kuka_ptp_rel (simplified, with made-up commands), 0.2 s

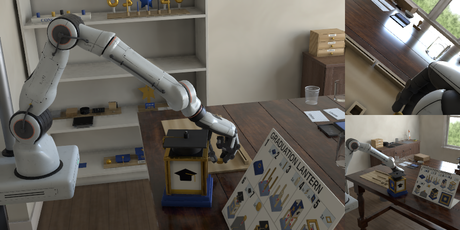R joints 14 22 104 31 24 -57, 704 -86 53, 2 1 -100, 99 11 2, 14, tips 21 49 176, 34 83 178, 8 85 177, -14 59 80, -31 59 72. Torso joints 531. Base. Camera 405 -1478 778, 9 93 -37, 99 -12 -4

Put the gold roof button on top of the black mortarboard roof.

PTP_REL {A1 -0.10, A2 -1.49, A3 0.38, A4 -1.15, A5 0.15, A6 1.63}
GRIP(0.0)
